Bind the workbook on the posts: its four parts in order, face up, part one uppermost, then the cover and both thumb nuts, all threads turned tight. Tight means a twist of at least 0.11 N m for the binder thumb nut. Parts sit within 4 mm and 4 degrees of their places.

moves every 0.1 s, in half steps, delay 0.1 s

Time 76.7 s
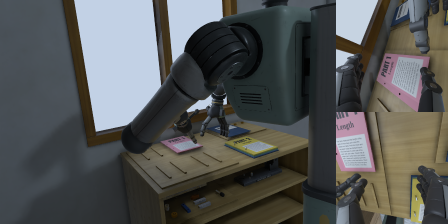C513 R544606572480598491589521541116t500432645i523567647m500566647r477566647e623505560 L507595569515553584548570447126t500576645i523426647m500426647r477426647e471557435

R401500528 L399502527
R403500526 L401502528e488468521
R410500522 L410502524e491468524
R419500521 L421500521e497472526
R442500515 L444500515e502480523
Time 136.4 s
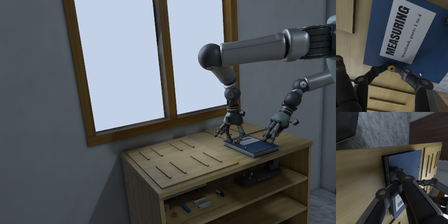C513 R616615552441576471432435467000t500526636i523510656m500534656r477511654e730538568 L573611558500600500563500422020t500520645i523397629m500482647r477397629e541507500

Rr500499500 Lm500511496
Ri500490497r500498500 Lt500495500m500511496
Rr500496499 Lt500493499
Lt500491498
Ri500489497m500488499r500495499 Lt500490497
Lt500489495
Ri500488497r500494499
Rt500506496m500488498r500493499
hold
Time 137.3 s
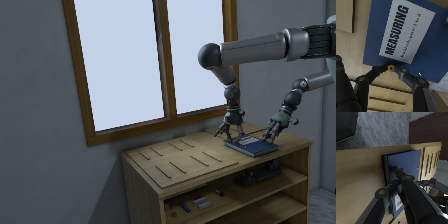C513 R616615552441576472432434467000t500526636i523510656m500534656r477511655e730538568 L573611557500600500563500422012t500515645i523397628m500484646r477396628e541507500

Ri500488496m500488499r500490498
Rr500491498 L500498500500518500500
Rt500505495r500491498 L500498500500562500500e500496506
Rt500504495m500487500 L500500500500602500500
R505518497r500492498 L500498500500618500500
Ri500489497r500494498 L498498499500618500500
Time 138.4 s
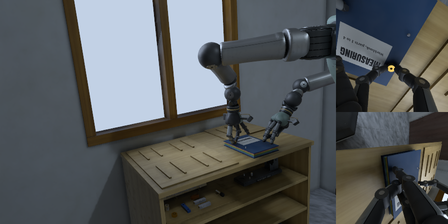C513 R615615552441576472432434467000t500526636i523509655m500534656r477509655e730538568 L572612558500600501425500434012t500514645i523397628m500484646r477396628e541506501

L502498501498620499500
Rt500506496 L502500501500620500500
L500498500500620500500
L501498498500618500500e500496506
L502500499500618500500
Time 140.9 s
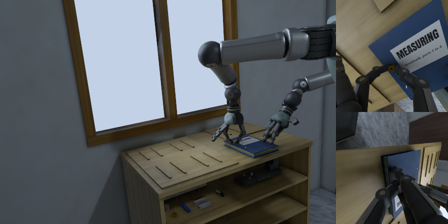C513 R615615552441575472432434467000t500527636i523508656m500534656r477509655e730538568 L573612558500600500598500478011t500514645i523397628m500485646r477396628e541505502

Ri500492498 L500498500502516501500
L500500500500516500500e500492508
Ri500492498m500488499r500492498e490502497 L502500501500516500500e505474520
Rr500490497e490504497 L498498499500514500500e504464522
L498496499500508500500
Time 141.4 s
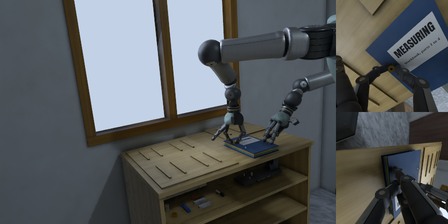C513 R615615552441576472432435467000t500526635i523509656m500534656r477509656e730538568 L573612558500600501593500463011t500514645i523397628m500485646r477396628e541502503

Rr500491497 L498498499
Ri500492497r500493498
Rt500506496r500495498
Rr500494498 L498498499500496500500t500501500m500507497
Ri500490497m500488498 L498498499500490500500t500500501m500502499
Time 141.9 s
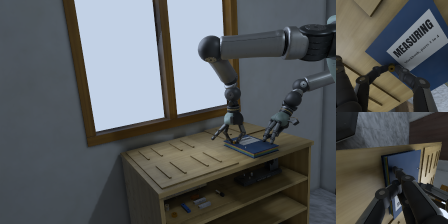C513 R615615552441576472432434467000t500526636i523509655m500534656r477509656e730538568 L573612558500600501592500460011t500515645i523397628m500485646r477396628e542500504

Rm500488499 L501498498500472500500t500499500m500499500
Rt500505495i500489497e493506496 L502500499500432500500t500499499e498524493
Re495506496 L502500499499398502500t500499499m500498500e498536487
Rm500487500 L501500498499384502500t500500499m500499500
Rt500505495 L500500500502382501500t500502499m500497500
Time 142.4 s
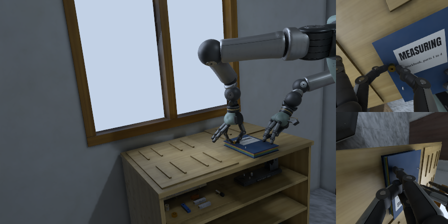C513 R615615552441576472432434467000t500527635i523509655m500535655r477509655e730538568 L573612558500600500599500517016t500517645i523397628m500483646r477396628e541505502

Rt500505495r500493498 L500498500502382501500m500498500
L501498498500382500500m500499500
Rm500488499 L500500500500380500500m500501500
Rr500492498 L500500500500382500500
Rm500488499 L500498500499382502500t500502500r500501501
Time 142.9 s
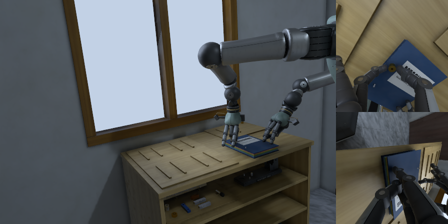C513 R615615552441576472432434467000t500526636i523509655m500534656r477509655e730538568 L572612558500600501529499596019t500519645i523397628m500482646r477396628e541506501

L501498498499380502500m500499500
Rt500506496m500488499 L501500498502382501500i500501501
L501500498500382500500e499496504
Rr500493499 L500498500500380500500
Rt500505495 L500498500500382500500
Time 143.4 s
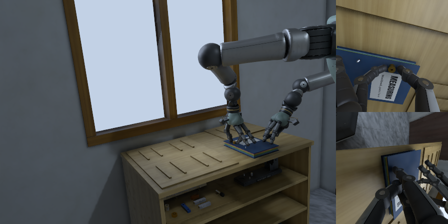C513 R615615552441576472432435467000t500526636i523509655m500534656r477509655e730538568 L572612558500600501435500576021t500521645i523397629m500481646r477397629e541506501

L501500496500384500500
L501500498499382502500
L501498498499380502500
Rr500493498 L501498498500382500500
Rr500494498 L502498499502382501500
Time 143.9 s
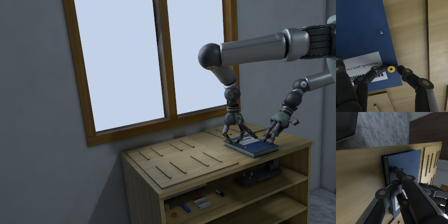C513 R615615552441576472432435467000t500526636i523509655m500534656r477509656e730538568 L572612558500600500403500476022t500521645i523398629m500481646r477397629e541507501

L502500499502382501500e499496504
Rr500495498 L501500498500380500500
Rr500494498 L500498500500382500500
Rm500488498 L501500496500382500500
Rt500506496r500493498 L502498499502382501500
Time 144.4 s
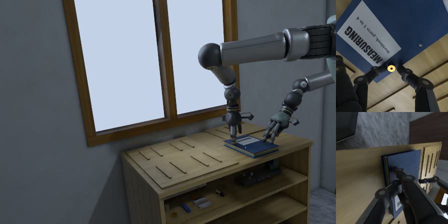C513 R615615552441576472432434467000t500526636i523509655m500534656r477510655e730538568 L572612558500600500478500403022t500521645i523398629m500481646r477397629e541507500

Rm500488499 L502498499500382500500
L502498501500396500500
Rt500505495 L501500498500440500500
Rm500487500
hold
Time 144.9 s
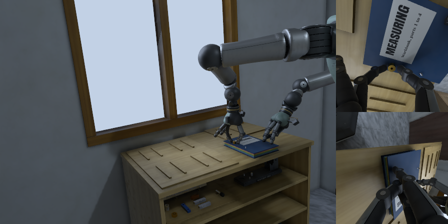C513 R615615552441576472432434467000t500527635i523509655m500535655r477510655e730538568 L572612558500600501564500423022t500521645i523398629m500481646r477397629e541507500

Ri500489497
Rt500505495 L502498501
hold
Rm500488499r500492498 L504498501
hold
hold
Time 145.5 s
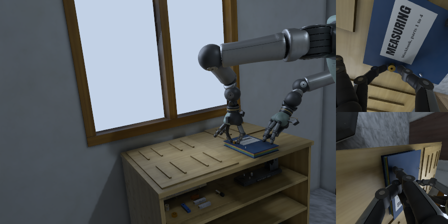C513 R615615552441576472432434467000t500526635i523509655m500534656r477509655e730538568 L573612558500600501565500424022t500521645i523398629m500481646r477397629e541507500

Rt500506496m500488499 Lt500497500i500499499m500504500r500499499
Lt500494500m500510497
Lm500510497
Rt500505495 Lm500511496
Rt500505495 Lt500496500m500511495
Lt500494500m500511496
Lt500492500
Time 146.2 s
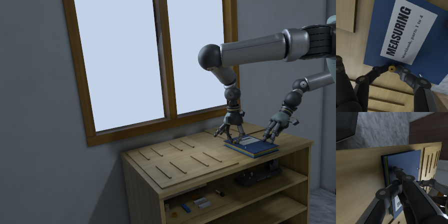C513 R615615552441576472432434467000t500526636i523509655m500534656r477509655e730538568 L573612558500600501565500424013t500517646i523397628m500485645r477396628e541507500

Lt500490499
Ri500489498 Lt500489497
Lt500489495
hold
Ri500485496
Ri500489497 L500500500499506502500
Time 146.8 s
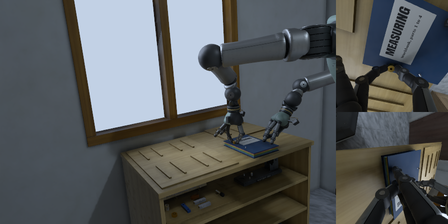C513 R615615552441576472432434467000t500526636i523509656m500534656r477509655e730538568 L573612558500600501565500424012t500514646i523397628m500484646r477396628e541507500

Ri500483495 L498498499500548500500
Ri500491497 L498498499500594500500e499494504
Rm500488498r500493499 L499500498500616500500
Ri500493497r500494499 L500498500500620500500
R507520498m500488499 L500498500500620500500
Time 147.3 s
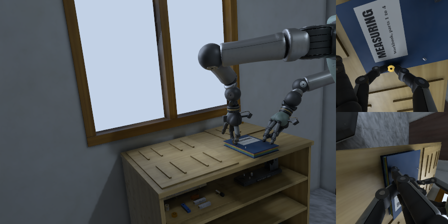C513 R615614552441575472432434467000t500527635i523507655m500534655r477508656e730538568 L572612557500600501490501400012t500514645i523397628m500484646r477396628e541507500

Ri500494497r500488496 L500498500500620500500
R507518498r500496499 L500498500498620499500
Ri500495497r500497499 L500498500498620499500e499496504
Rt500505495m500488500r500498499 L500498500500620500500
Ri500494498r500498499 L501498498500618500500
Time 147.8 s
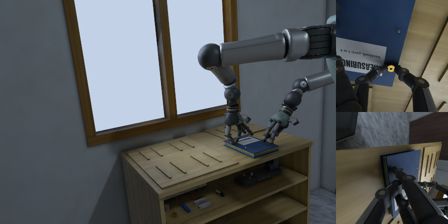C513 R615615552441576472432435467000t500527635i523508655m500534655r477507655e730538568 L572612558500600501410500456012t500514645i523397628m500484646r477396628e541507500

Ri500494498r500498499 L501498498498620499500
R507518498i500495498r500498498 L500498500498620499500
Ri500495499r500499498 L500498500500620500500e500496506
Ri500495499r500490496 L500498500500620500500
Ri500495499m500488499r500496498 L500498500500622500500
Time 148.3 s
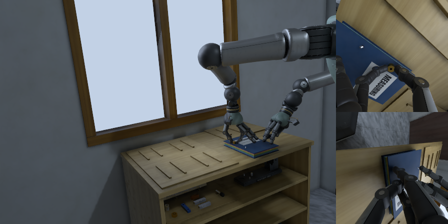C513 R616615552441576473432435467000t500526635i523511655m500534656r477511655e730538568 L572612558500600501421500561012t500513645i523397628m500484646r477396628e541506501

R503516497i500493499r500497499 L501498498500620500500
R503518497t500506496 L501498498500618500500
Ri500492498r500498499 L502498499500620500500e500494508
Ri500489497 L502498499500622500500
Rt500508493 L501498498500620500500
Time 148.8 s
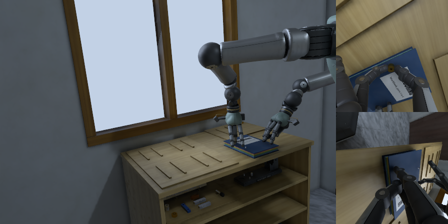C513 R616615552441576472432435467000t500526636i523512656m500534656r477512655e730538568 L572612558500600501520499598011t500513645i523397628m500484646r477396628e541506501

Rt500505495r500498500 L501498498500620500500
Ri500489497r500491499 L501498498500620500500
Ri500488497 L501498498500622500500
Rt500505496r500490498 L501498498500614500500e500494508
Ri500488497m500488499 L501498498500578500500
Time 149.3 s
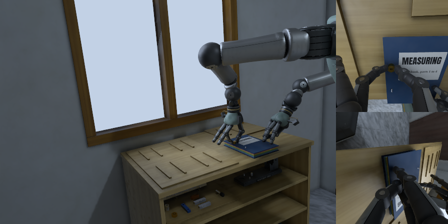C513 R615615552441576472432434467000t500526635i523511655m500534656r477511656e730538568 L573612558500600501597500524011t500514645i523397628m500484646r477396628e541506501

Ri500488497 L500498500500536500500
Rm500488498r500491498 L498498499500518500500
Rm500488499 L498498499500514500500
Rt500505495 L498498499500514500500
L500498500500514500500
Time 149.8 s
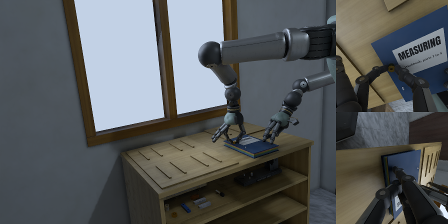C513 R615615552441575472432434467000t500527636i523509656m500534655r477510656e730538568 L573612558500600500600500492011t500514645i523397628m500485646r477396628e541505502

Ri500488497 L500498500500514500500
Rt500505495 L498498499500514500500
L498498499500514500500
R505518497 L500498500502514501500
L500498500502514501500
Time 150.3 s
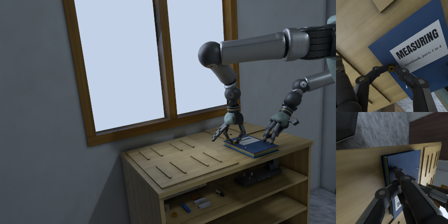C513 R615615552441575472432434467000t500527635i523509656m500534655r477509656e730538568 L573612558500600500598500478011t500514645i523397628m500485646r477396628e541505502

Ri500488496 L498498499500516500500
Rt500505496 L500498500500516500500
L502498501500514500500e501490513
Ri500490497e492502498 L502498501500514500500e505470520
L498498499500512500500e505466518
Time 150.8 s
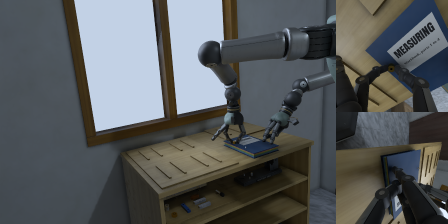C513 R615615552441576472432434467000t500526635i523508655m500534655r477509655e730538568 L573612558500600500593500464011t500514645i523397628m500485646r477396628e541504502

hold
Rt500505495m500488500 L498498499
hold
hold
L498498499501492502500t500501500m500506498
L500498500501478502500t500500499m500501500
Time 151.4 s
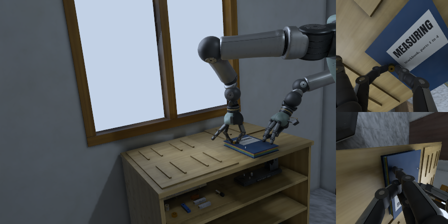C513 R615615552441576472432434467000t500526635i523509655m500534656r477509655e729538568 L573612558501600500592500460011t500514645i523397628m500485646r477396628e542500504

Rt500506495i500491497m500488499e492504498 L500498500500440500500t500499500m500499500e498520493
Re492506498 L502500499500402500500t500499500e498532487
L501500498500384500500m500499500
Rr500493497 L500498500502380501500t500500499m500499500
Ri500490497 L500498500502380501500t500503499m500497499
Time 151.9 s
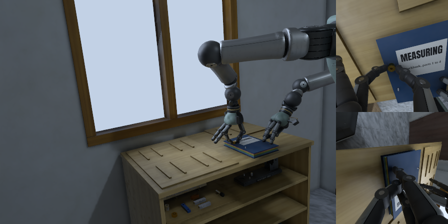C513 R615615552441576472432434467000t500526636i523509655m500534656r477509656e730538568 L573612558500600500597500523015t500516646i523397628m500483646r477396628e541504502

Rt500506496 L502500499500382500500m500498500
L502500499500382500500m500499500
R507518498i500489497m500488498r500494499 L500498500500382500500t500502500m500501500
L500498500500382500500t500502500m500501500r500501501
Rm500488499 L500498500499382502500i500501501e500498508
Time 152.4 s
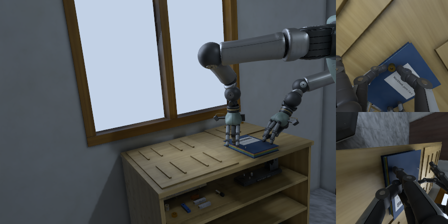C513 R615615552441576472432434467000t500527636i523510655m500534655r477510655e730538568 L572611558500600501511499599020t500519645i523397628m500481646r477396628e541506501

Rt500505495i500489497r500491498 L501500498499384502500m500500501
L500498500500382500500
Ri500488497 L501500498500382500500
L501500498500380500500
Rr500491497 L501498498502380501500e499496504
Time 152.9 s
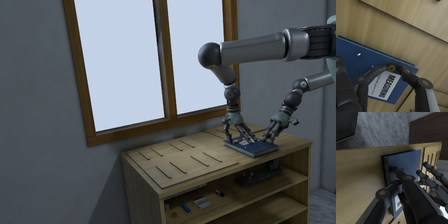C513 R615615552441576472432434467000t500527635i523510655m500534655r477510656e730538568 L572612558500600500423500564021t500521645i523397629m500481647r477397629e541506501

L501498496499382502500
L502498499500384500500
Rr500491498 L501500498500382500500
Rr500490497 L501498498502382501500
L501498498500382500500
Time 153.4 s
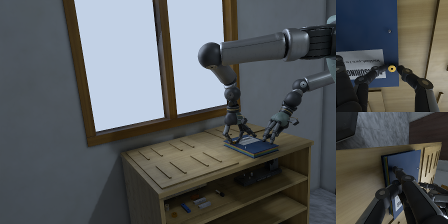C513 R615615552441575472432434467000t500527635i523510656m500534655r477510655e730538568 L572612558500600500409500459021t500521645i523397629m500482647r477397629e541506501

Rt500505496r500490498 L503500497500382500500
Rr500490498 L502498499499380502500
L502498499500382500500e500498506
L502498501502382501500
Rr500489497 L502498501502384501500
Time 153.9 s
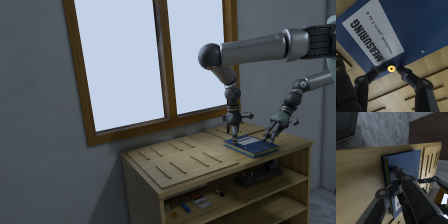C513 R615615552441575472432434467000t500527636i523509656m500534655r477509656e730538568 L573612558500600500496500400021t500521645i523398629m500482647r477397629e541506501

Rt500505495 L501500498500390500500
Ri500488496r500489496 L501500498500430500500
Rm500488500 L502498499500476500500
Rr500491497
hold
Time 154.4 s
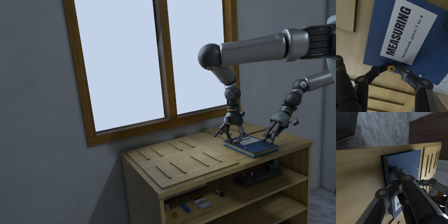C513 R615615552441575472432434467000t500527635i523508655m500534655r477508655e730538568 L573612558500600501565500424021t500521645i523398629m500482647r477397629e541507500

Rr500492498 L500500500t500494500i500499499m500506501r500499499
Ri500490497m500488499 Lm500511496
Lm500511496
Lm500511496
Lt500495499m500511496
Rt500506496m500488499 Lt500493498
Lt500491497
Lt500489497
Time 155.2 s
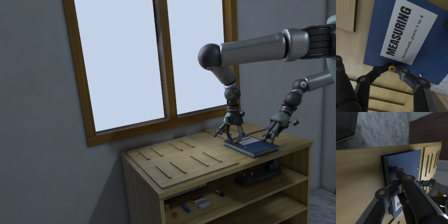C513 R615615552441575472432434467000t500527636i523509655m500534656r477509655e730538568 L573612558500600501565500424013t500516645i523397628m500485647r477396628e541507500

Rm500488498 Lt500488496
Rm500488499
Rt500505495
Ri500489497
Rm500487500
Rt500505495 L500498500500508500500
Ri500489497 L500498500500548500500
Rr500491497 L501498498500594500500
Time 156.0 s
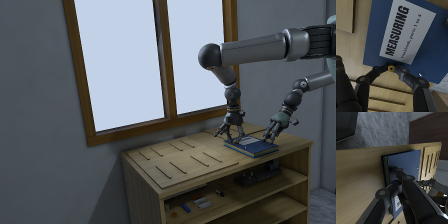C513 R615615552441575472432434467000t500526636i523510655m500535656r477509656e730538568 L573612558500600500559500420012t500514645i523397628m500484647r477396628e541507500

Rm500488499 L501498498500616500500e500496506
L500498500500618500500
L500498500500620500500
Rt500506496 L500498500500622500500
Rm500488499r500490497 L500498500500620500500
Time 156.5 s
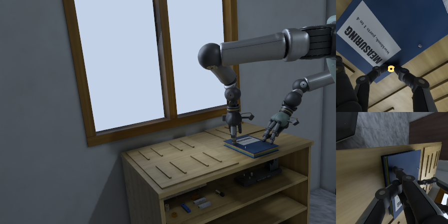C513 R615615552441575472432434467000t500526636i523509655m500534656r477509655e730538568 L572612557500600501458501409012t500514645i523397628m500484647r477396628e541506500

L500498500498620499500
Rm500488498 L500498500498620499500e498494506
Rt500505495m500487499r500490497 L500498500500622500500
Ri500488497r500489497 L500498500500620500500
L500498500498618499500
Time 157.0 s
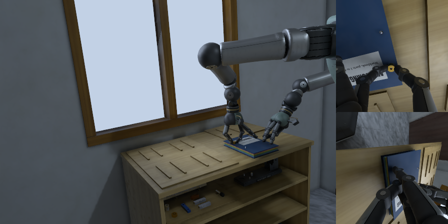C513 R615615552441575472432434467000t500527636i523509656m500535655r477509655e730538568 L572612558500600501401500510012t500514645i523397628m500484647r477396628e541506500

Rt500505495 L502498501498618499500
Rt500505495i500489497r500490497 L502498501500620500500e500496506
Ri500490497 L502498499500620500500
Ri500491498 L502498499500620500500
L502498499500620500500
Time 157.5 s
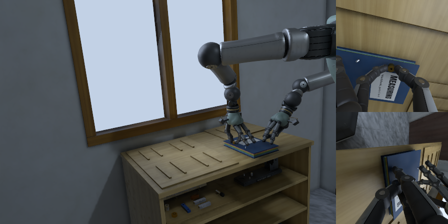C513 R615615552441575472432434467000t500527635i523509656m500534655r477509655e730538568 L572612558500600500456500590012t500514645i523397628m500484647r477396628e541506501

Rr500490498 L502498499500620500500
Rt500505496 L501498498500620500500e500496506
L501498498500620500500
Ri500489497r500491498 L502498499500620500500
Ri500491497m500488499 L501498498498620499500
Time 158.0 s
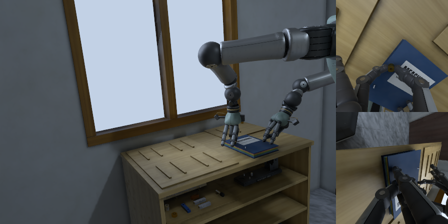C513 R615615552441575472432434467000t500526636i523509656m500534655r477510656e730538568 L573612558500600501561499579012t500514645i523397628m500484647r477396628e541505502

Ri500490497 L501498498498618499500
Ri500492497r500490497 L501498498500610500500e498494501
Rt500505495i500491497r500491497 L501498498500578500500
Ri500490496m500488500r500490497 L499498498500540500500
Rr500492497 L499498498500522500500
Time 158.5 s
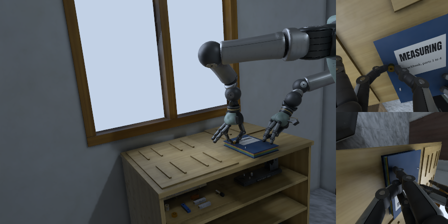C513 R615615552441575472432434467000t500526636i523510655m500534655r477509656e730538568 L573612558500600500600500501012t500514645i523397628m500484647r477396628e541505502

Rr500491497 L499498498500518500500
Ri500491497r500490496 L499498498500516500500
Rt500506495i500492498m500488499r500490497 L500498500500516500500
L500498500500516500500
R507518498 L499498498500516500500
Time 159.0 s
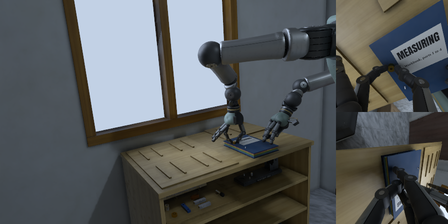C513 R615615552441576472432434467000t500526636i523510655m500534656r477510655e730538568 L573612558500600500599500484011t500514645i523397628m500484647r477396628e541505502

Rr500488496 L499498498500516500500
Ri500491498 L500498500500516500500
Rm500488499 L500498500500516500500
Ri500490498r500487496e490504497 L500498500500516500500e501492504
Rt500506496i500488497m500488498e490504497 L502498501502516501500e502476513
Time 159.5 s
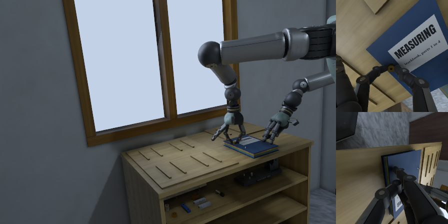C513 R615615552441575472432434467000t500526636i523510655m500534656r477510655e730538568 L573612558500600500595500468011t500514645i523397628m500484647r477396628e541505502

Re490504497 L498496499502514501500e503466518
R507520498t500506495m500488499 L498496499500508500500
Rr500487496
hold
Rm500487500
Rr500487497 L498498499500498500500t500500499m500508497
L498498499500490500500t500500499m500502500
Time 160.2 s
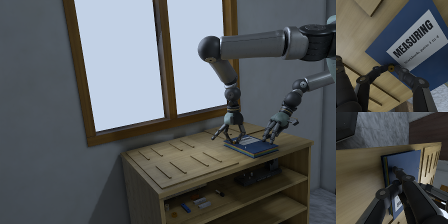C513 R615615552441575472432434467000t500527635i523509655m500535656r477509655e729538568 L573612558500600500592500460012t500514645i523397628m500485647r477396628e542500504

Rm500487499r500488497 L501498498500472500500t500499500m500499500e499510498
Rr500489497e495506496 L502498499500432500500t500499500e498524491
Re493506496 L502498499501398502500m500498500e497528489
R507518498i500489497 L500498500501384502500t500500499
L500500500500380500500t500503499m500496499
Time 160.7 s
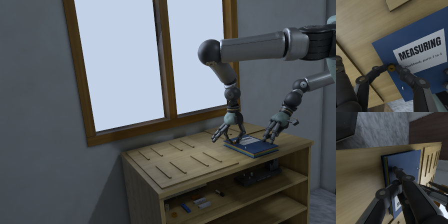C513 R615615552440575472432434467000t500526636i523509655m500534656r477509656e730538568 L573612558500600501600500506016t500516646i523397628m500483647r477396628e541504502

L500500500500380500500t500505499
Rt500505496m500488498 L500498500500382500500m500498500
Rr500490497 L502498501502384501500
L502500501502382501500m500501500r500501501
Rm500488499 L500498500500382500500i500501501
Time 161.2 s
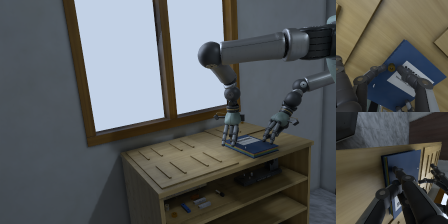C513 R615615552441575472432434467000t500527636i523509656m500534655r477509656e730538568 L572612558500600501539499592023t500521645i523397628m500480647r477396628e541505501

Rt500505496 L501498498500382500500e500496508
Rt500505495 L501498498499382502500m500501500
Rm500487500 L500498500500382500500t500499500
L501500498500382500500
Rm500487500 L501500498500382500500
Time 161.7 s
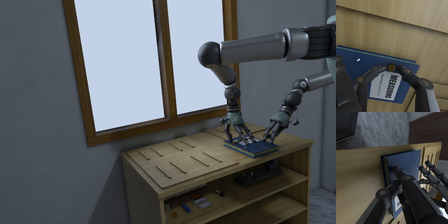C513 R615615552441575472432434467000t500527635i523509656m500535655r477509656e730538568 L572611558500600501435500576022t500521645i523397629m500481647r477397629e541505501

L501500498500382500500
Rm500488499 L501498498499382502500
L501498498499380502500
L501500498500382500500e498496501
Rm500488499 L501498498502382501500
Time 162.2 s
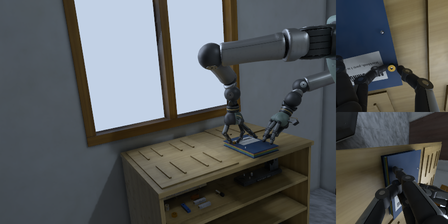C513 R615615552441575472432434467000t500526635i523509656m500534656r477509655e730538568 L572612558500600500403500476021t500520645i523397629m500481647r477397629e541506501

L502498499502382501500
L503500497500384500500
Rt500505496 L502498499500382500500
L502498499500382500500
L501498498500382500500
